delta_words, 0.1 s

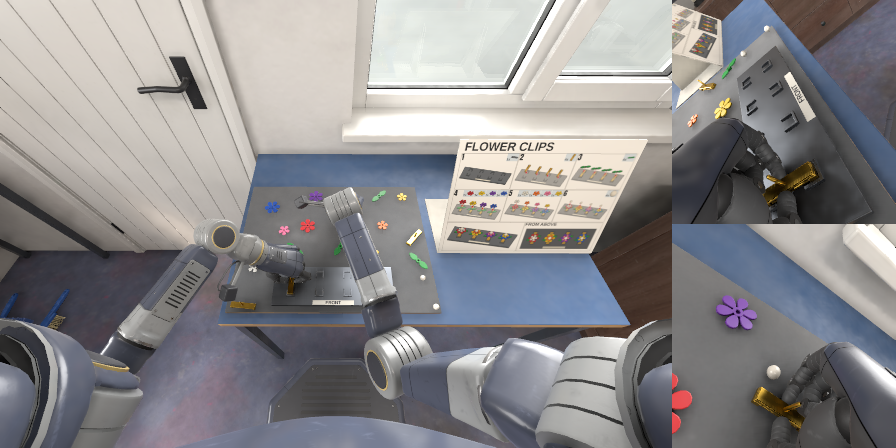R 19 649 453, 0 100 0, 16 0 99, 4, tips 17 32 106, 18 60 108, 6 44 74, -10 40 66, -22 39 60. L -109 640 253, 3 100 0, -100 3 -3, 3, tips 18 -34 106, 18 -58 107, 6 -45 62, -10 -43 56, -22 -42 51. Base. Head 0 56. Camera 653, 0 83 56, 100 0 0

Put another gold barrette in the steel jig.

R right 0 tipaway 0 close 3t500501500i500499500m500500499r500500500l500500500 L left 2 down 1 near 1 tipaway 0 close 3t500496498i500504498m500500500r500500500l500500500 B500500500 E500500
